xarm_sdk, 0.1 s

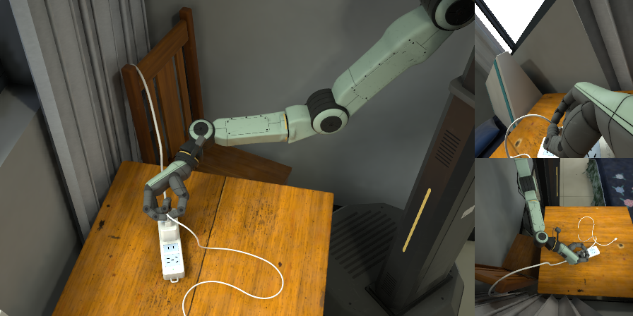R 200 705 763, -85 36 -38, 40 92 -4, 0, tips 25 44 129, 25 64 130, 8 53 86, -14 49 76. Camera -573 1049 1888, 56 -40 -73, -56 -83 2
arm.set_servo_cartesian([199.8, 704.6, 763.2, -174.0, -67.6, 151.0])
arm.set_gripper_position(0)
arm.move_thumb(24.5, 44.0, 128.9)
arm.move_index(25.1, 63.6, 130.1)
arm.move_middle(8.4, 52.7, 86.1)
arm.move_ring(-13.5, 48.5, 76.5)

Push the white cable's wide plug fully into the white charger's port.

arm.set_servo_cartesian([198.4, 703.8, 759.7, -173.6, -67.8, 150.7])
arm.set_gripper_position(111)
arm.move_thumb(22.5, 31.1, 128.9)
arm.move_index(23.1, 81.6, 130.1)
arm.move_middle(7.4, 52.7, 89.1)
arm.move_ring(-13.5, 48.5, 79.1)
